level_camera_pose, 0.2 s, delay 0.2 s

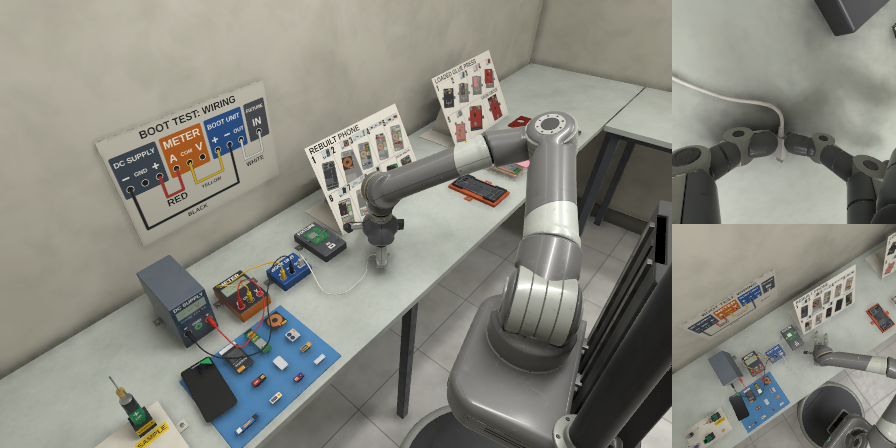R 76 890 932, 0 98 19, 0 -19 98, 5, tips 0 -18 157, 30 122 160, 0 10 159, -30 120 161. Base. Camera 1721, -4 63 77, 100 6 0
R519722483500598519500481598005t500500500i500500500m500500500r500500500 B500500500

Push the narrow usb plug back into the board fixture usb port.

R519716483500598519500481598000t500506498i500495504m500494498r500496504
